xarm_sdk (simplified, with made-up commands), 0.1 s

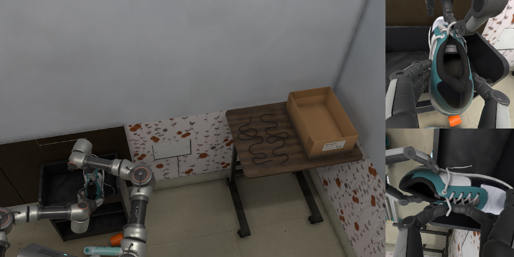R 662 -212 532, -2 0 -100, 100 6 -2, 8, tips 0 -14 129, 23 102 129, 0 12 130, -23 103 129. L 603 -184 470, 84 -34 -43, -38 -93 -1, 74, tips 0 48 145, 23 -41 147, 0 -44 147, -23 -48 147. Base. Camera -541 -318 2212, 60 -22 -77, -36 -93 -2
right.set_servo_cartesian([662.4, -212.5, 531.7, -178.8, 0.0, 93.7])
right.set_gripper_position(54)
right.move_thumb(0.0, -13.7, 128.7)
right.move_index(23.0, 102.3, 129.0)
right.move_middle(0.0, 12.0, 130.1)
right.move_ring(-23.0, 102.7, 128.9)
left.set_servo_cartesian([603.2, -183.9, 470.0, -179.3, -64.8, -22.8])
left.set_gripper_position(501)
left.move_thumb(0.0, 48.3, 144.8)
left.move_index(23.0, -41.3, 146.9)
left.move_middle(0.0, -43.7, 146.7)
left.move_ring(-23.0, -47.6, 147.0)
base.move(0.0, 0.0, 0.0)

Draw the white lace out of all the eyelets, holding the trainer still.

right.set_servo_cartesian([662.6, -212.5, 526.1, -178.8, -0.1, 93.7])
right.move_thumb(0.0, -14.1, 128.7)
right.move_index(23.0, 101.8, 129.7)
right.move_middle(0.0, 11.7, 130.3)
right.move_ring(-23.0, 103.0, 128.6)
left.set_servo_cartesian([603.7, -184.2, 469.5, -179.0, -64.7, -23.2])
left.set_gripper_position(400)
left.move_thumb(0.0, 23.9, 142.0)
left.move_index(23.0, -27.0, 145.5)
left.move_middle(0.0, -28.7, 145.5)
left.move_ring(-23.0, -35.1, 146.8)
base.move(0.0, 0.1, 0.0)
